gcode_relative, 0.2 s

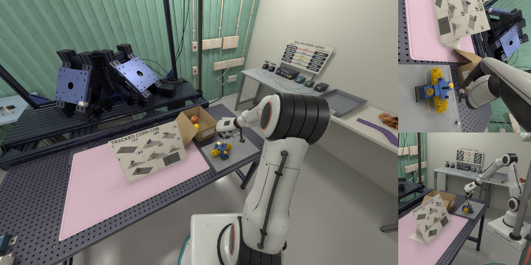R 664 -38 165, 31 -16 -94, 38 93 -4, 4, tips 22 46 176, 24 79 178, 9 64 89, -14 60 79, -31 59 72. Base. Camera 24 154 848, 71 -2 -71, -3 -100 0

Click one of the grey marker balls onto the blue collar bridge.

G91 G1 X-27.0 Y18.1 Z-5.3 A0.0 B0.0 C0.0 S0.0
